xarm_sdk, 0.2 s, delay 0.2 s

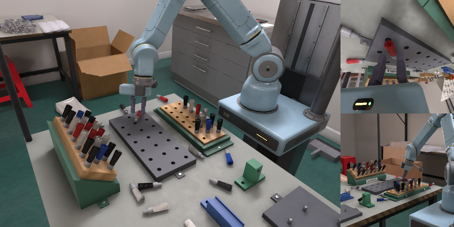R 532 -137 850, 21 22 -95, -73 69 0, 25. Base. Camera 879 525 1307, -49 -69 -53, -83 56 3
arm.set_servo_cartesian([532.2, -137.2, 849.6, -179.9, 17.7, -133.4])
arm.set_gripper_position(296)
base.move(0.0, 0.0, 0.0)

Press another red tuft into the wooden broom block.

arm.set_servo_cartesian([534.3, -135.2, 832.8, -179.9, 17.7, -133.5])
